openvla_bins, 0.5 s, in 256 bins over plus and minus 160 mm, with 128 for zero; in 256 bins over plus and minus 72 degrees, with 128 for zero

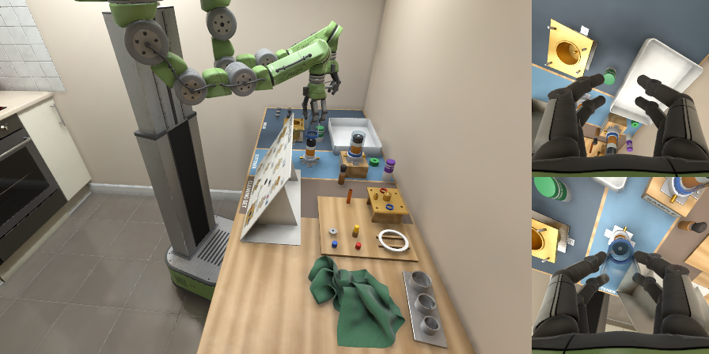R 197 -244 1137, 2 81 59, 34 55 -77, 35, tips 19 -25 146, 18 26 146, -18 26 146, -18 -26 146. L 287 -412 1321, 2 81 59, 95 -20 25, 45, tips 18 31 146, 18 -30 146, -18 -31 147, -18 32 146. Base. Camera 683, -2 -81 -59

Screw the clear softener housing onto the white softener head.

128 137 135 128 128 128 42 128 128 128 128 128 128 128 128 129 128 128 128 128 128 128 128 128 128 92 128 128 128 128 128 128 128 128 128 128 128 128 128 128 128
